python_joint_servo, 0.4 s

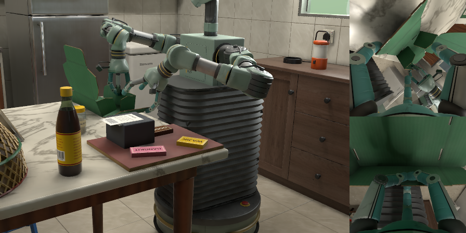R joints 106 17 -96 97 -109 105 -17, 472 -29 55, 0 0 -100, -46 -89 0, 0, tips 0 -6 142, 6 1 141, -9 4 142. L joints 78 65 -64 115 -97 71 26, 497 202 93, 34 -64 -69, 93 10 36, 110, tips 0 62 147, 56 -31 146, -54 -31 147. Torso joints 140. Base. Camera 1194 1570 453, -51 -81 -27, -85 53 2
right.servo_j([1.849, 0.305, -1.677, 1.698, -1.896, 1.833, -0.303])
right.gripper.move(0.000)
right.move_thumb(0.000, -0.006, 0.142)
right.move_index(0.006, 0.001, 0.141)
right.move_middle(-0.009, 0.004, 0.142)
left.servo_j([1.358, 1.133, -1.112, 2.015, -1.701, 1.240, 0.462])
left.gripper.move(0.110)
left.move_thumb(0.000, 0.062, 0.147)
left.move_index(0.056, -0.031, 0.146)
left.move_middle(-0.054, -0.031, 0.147)
torso.move(0.140)
base.move(0.000, 0.000, 0.000)

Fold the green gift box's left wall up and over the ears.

right.servo_j([1.827, 0.309, -1.684, 1.701, -1.905, 1.817, -0.294])
right.gripper.move(0.011)
right.move_thumb(0.000, 0.009, 0.132)
right.move_index(-0.014, -0.008, 0.126)
right.move_middle(0.013, -0.007, 0.127)
left.servo_j([1.553, 0.976, -1.145, 1.983, -1.792, 1.459, 0.579])
left.gripper.move(0.102)
left.move_thumb(0.000, 0.058, 0.147)
left.move_index(0.055, -0.031, 0.147)
left.move_middle(-0.048, -0.028, 0.147)
